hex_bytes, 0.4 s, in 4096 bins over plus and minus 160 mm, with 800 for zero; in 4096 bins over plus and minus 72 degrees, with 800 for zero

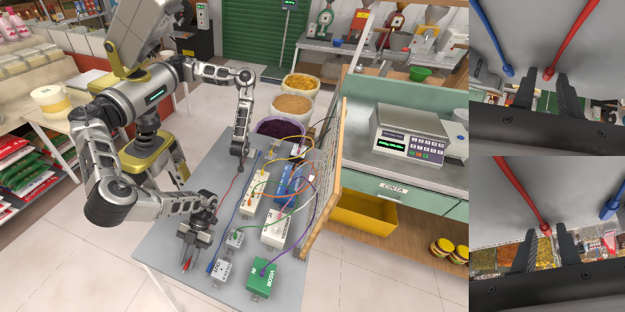R -140 729 270, -28 70 -66, 92 0 -39, 27. L 80 730 797, 28 70 66, -92 0 39, 27. Base. Camera 747, 1 69 73, 100 -1 0

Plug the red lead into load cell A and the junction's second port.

800800800800800800FFF800800800800800800FFB800800800
